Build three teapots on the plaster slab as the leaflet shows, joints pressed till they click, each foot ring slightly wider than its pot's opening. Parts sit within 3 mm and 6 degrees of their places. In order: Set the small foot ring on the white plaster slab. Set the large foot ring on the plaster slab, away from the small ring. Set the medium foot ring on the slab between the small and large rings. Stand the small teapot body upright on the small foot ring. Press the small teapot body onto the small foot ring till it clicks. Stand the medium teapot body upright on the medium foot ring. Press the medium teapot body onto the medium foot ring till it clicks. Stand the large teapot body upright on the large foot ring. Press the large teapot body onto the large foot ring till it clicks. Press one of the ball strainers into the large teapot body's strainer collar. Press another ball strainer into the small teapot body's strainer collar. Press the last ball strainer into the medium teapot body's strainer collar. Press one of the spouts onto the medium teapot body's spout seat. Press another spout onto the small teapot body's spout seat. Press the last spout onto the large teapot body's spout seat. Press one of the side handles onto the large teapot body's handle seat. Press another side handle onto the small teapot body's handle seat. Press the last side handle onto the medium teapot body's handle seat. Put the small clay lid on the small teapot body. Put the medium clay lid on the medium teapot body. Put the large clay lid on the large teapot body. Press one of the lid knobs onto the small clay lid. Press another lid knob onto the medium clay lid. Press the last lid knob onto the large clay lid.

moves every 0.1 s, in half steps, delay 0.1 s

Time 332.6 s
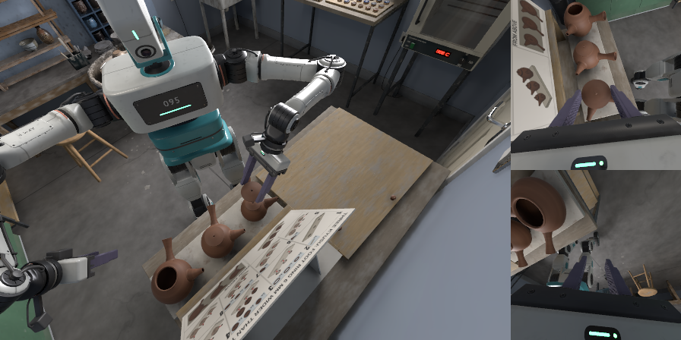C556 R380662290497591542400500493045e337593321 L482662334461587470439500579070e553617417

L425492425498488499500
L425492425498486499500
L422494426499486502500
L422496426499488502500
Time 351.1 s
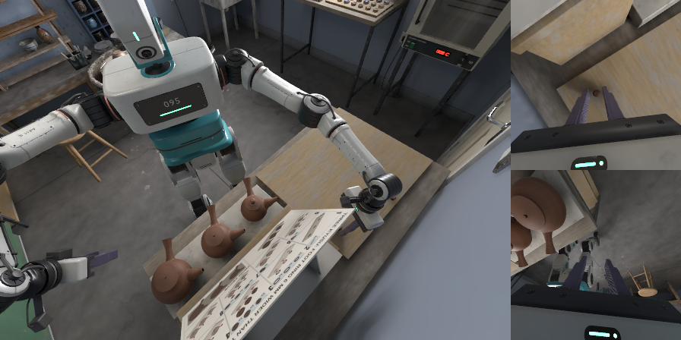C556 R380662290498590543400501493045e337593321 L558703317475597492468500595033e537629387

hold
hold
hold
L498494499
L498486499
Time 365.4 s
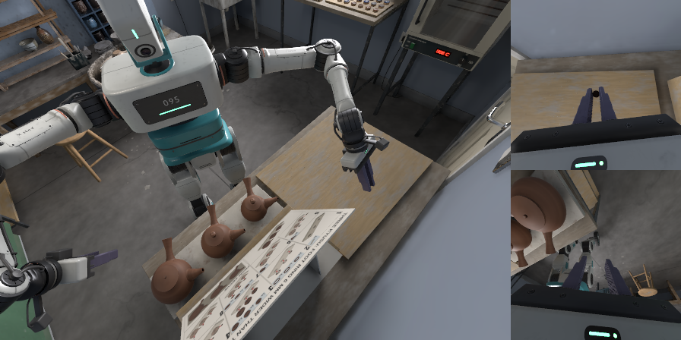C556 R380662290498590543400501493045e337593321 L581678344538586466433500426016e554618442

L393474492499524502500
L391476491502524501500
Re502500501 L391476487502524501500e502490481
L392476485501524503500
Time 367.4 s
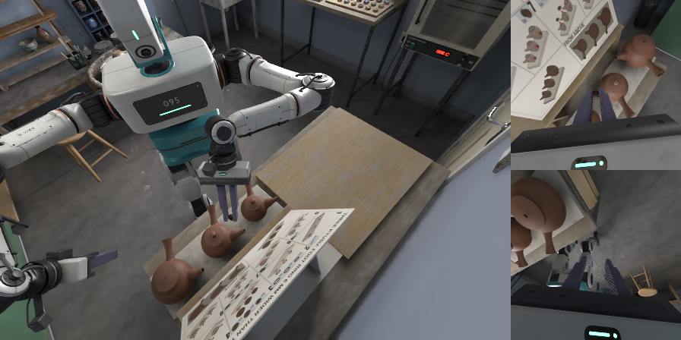C556 R380662290497591542400500493045e337592321 L468658310496587450400500508016e535609382

L411496436497524501500
L411500434497524501500
L414502433498524499500
L417506432498524499500
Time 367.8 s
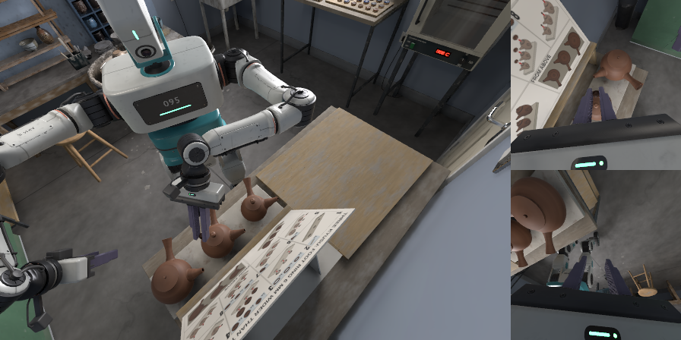C556 R380662290497591542400500493045e337592321 L448657297487587452404500526016e520609369

L417510432499524502500
L419518432499524502500
L427526435497524501500
L448534451497520501500
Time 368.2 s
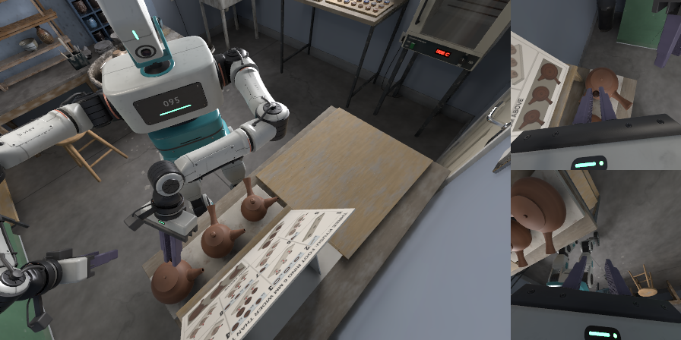C556 R380662290497591542400500493045e337592321 L430659282478587456410499544016e501611360

L470538470497514501500
L489524486
hold
hold
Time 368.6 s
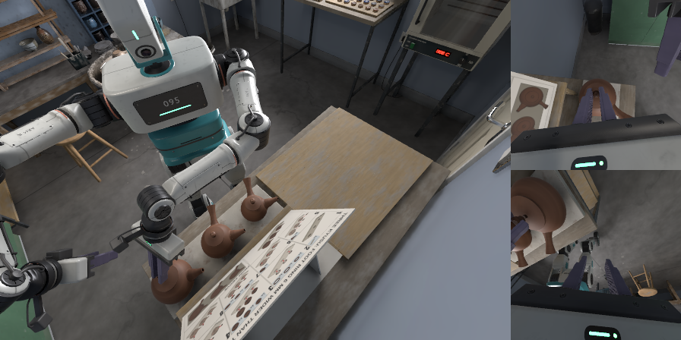C556 R380662290497590542400500493045e337592321 L421666275473587458415500553016e491616357

hold
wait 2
L503500499
hold
hold
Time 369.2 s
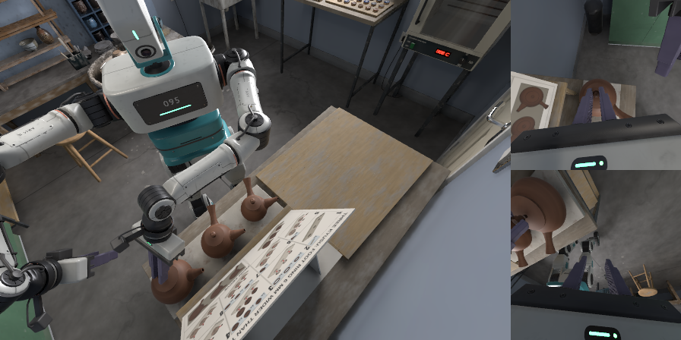C556 R380662290498590543400501493045e337592321 L422666275473586457415500553016e491616357

hold
L500506500
L499510502
L499512502497500501500
L500514500
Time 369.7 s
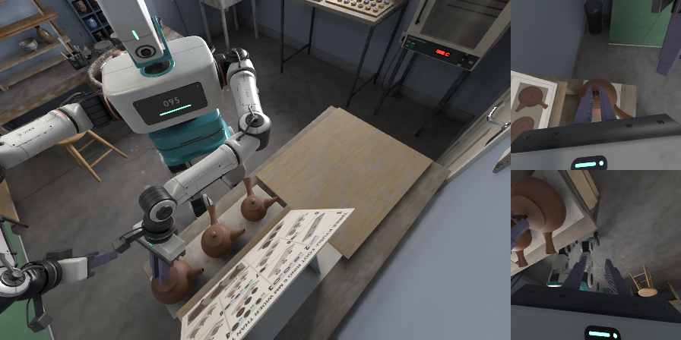C556 R380662290498590543400501493045e337592321 L422667275473586457415500553016e492616357

L500514500500500500500
L498510499
L500506500
hold
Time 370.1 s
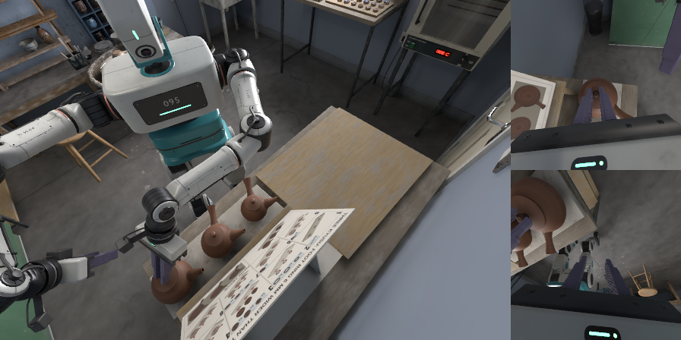C556 R380662290498590542400501493045e337592321 L422669275473586456415500553016e492617357

hold
L500518500
L500528500
L500536500
L500544500
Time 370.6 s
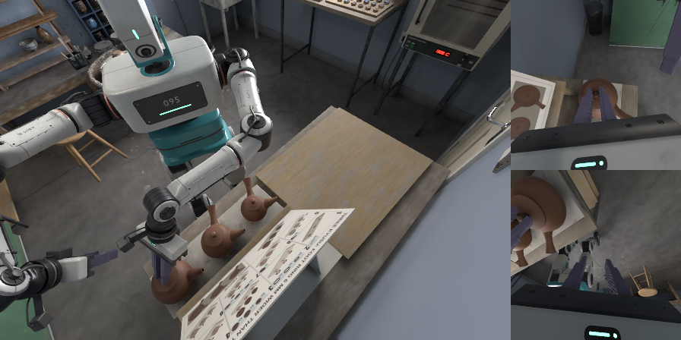C556 R380662291498591542400500493045e337592321 L422670275473585455415500553016e493618358

L500546500
L502544501
L502534501
L502524501
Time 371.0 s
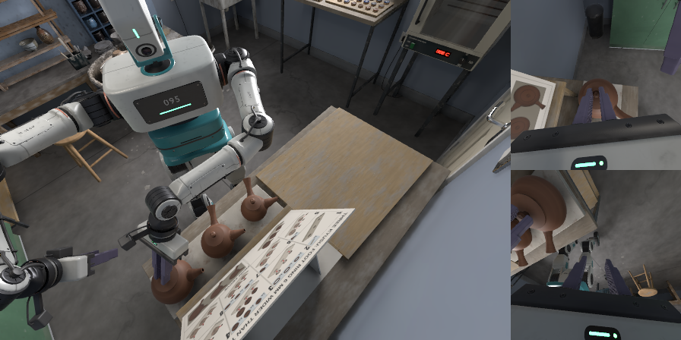C556 R380662291497591542400500493045e337592321 L422670274472584454415501553016e494618358

L500514500
L499508502
L499506502
hold
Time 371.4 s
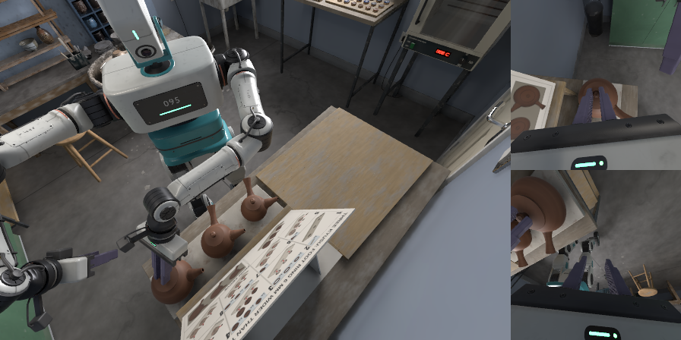C556 R380662290498590542400501493045e337593321 L422670274473585456415500553016e493618358

hold
L500504500
L500500500500500500511
hold
hold
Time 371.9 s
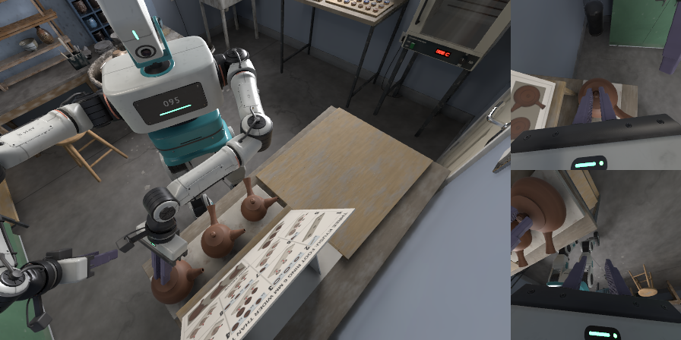C556 R380662290498590543400501493045e337592321 L422670274473585456415500553016e493618358

hold
hold
hold
L500498500
L501492503
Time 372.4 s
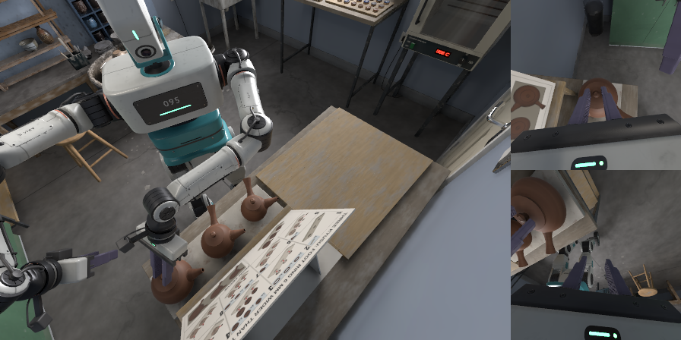C556 R380662290498590543400501493045e337592321 L422670274473586456415500553027e493618358

L503484504
L506474505
L507464510500500500540
L516444518500500500540
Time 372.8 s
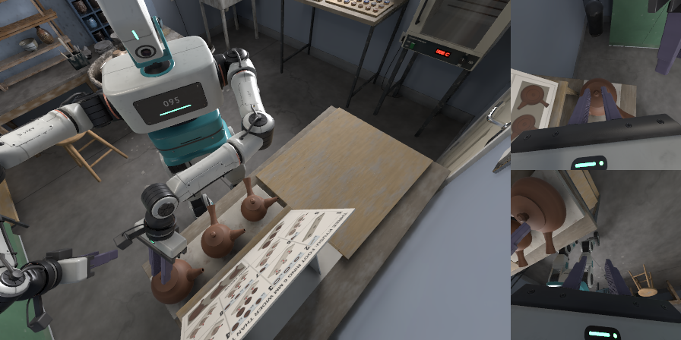C556 R380662290498590543400501493045e337592321 L422666275473586456415500553027e494616358

L529426527500500500540
L547432542500500500540
L560454552500500500540
L556474546502500501527
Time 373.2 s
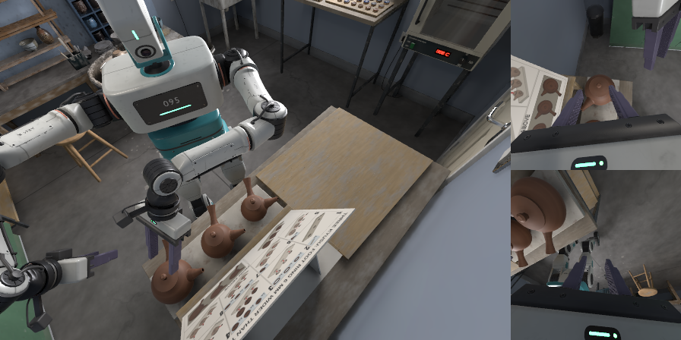C556 R380662290498590543400501493045e337592321 L430651283473585455415501553067e502609360

L541488535
L520496518
L506500507
hold
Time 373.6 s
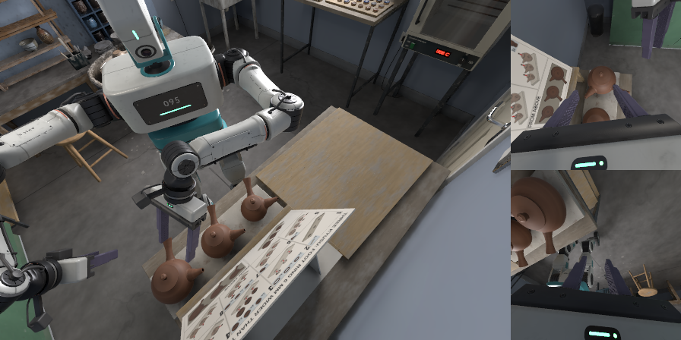C556 R380662290498590543400501493045e337592321 L438648289473585456415500553090e513608365

hold
hold
hold
hold
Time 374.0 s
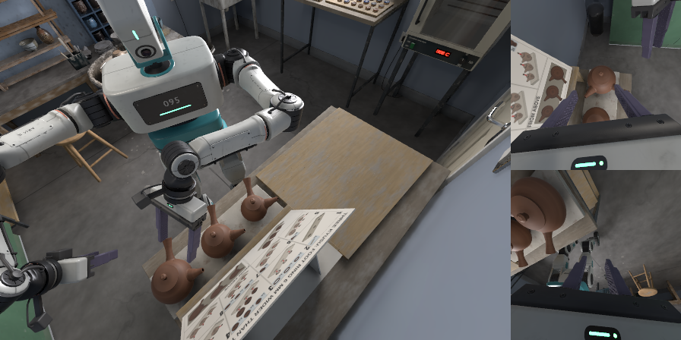C556 R380662290498590543400501493045e337592321 L438649289473586456415500553090e513608365

hold
hold
hold
hold
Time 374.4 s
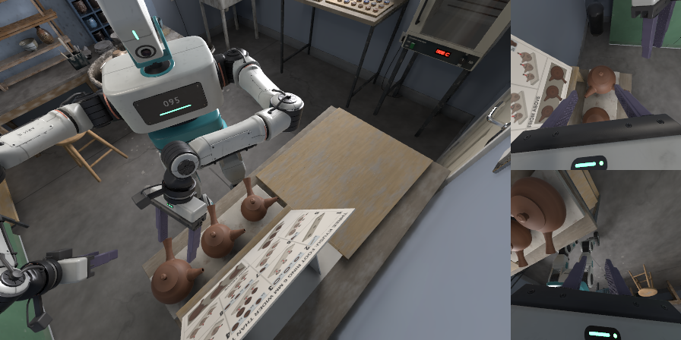C556 R380662290498590543400501493045e337592321 L438649289473586456415500553090e513608365

done
